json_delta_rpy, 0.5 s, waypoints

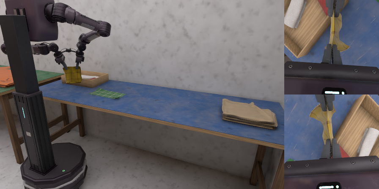R 378 -17 198, 3 39 -92, 77 58 27, 3. L 321 53 198, 40 -11 -91, -76 -59 -27, 2. Base. Camera -946 -1266 576, 85 39 -35, 41 -91 0

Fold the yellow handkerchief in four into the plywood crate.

{"right": {"position": {"x": 5.2, "y": -0.1, "z": 16.4}, "rotation": {"roll": 3.8, "pitch": -5.1, "yaw": -15.4}, "grip": 0.04}, "left": {"position": {"x": 26.6, "y": 10.1, "z": 16.3}, "rotation": {"roll": 3.6, "pitch": -5.2, "yaw": -15.5}, "grip": 0.00}, "base": {"forward": 0.0, "left": -0.1, "turn_left": 0.0}}
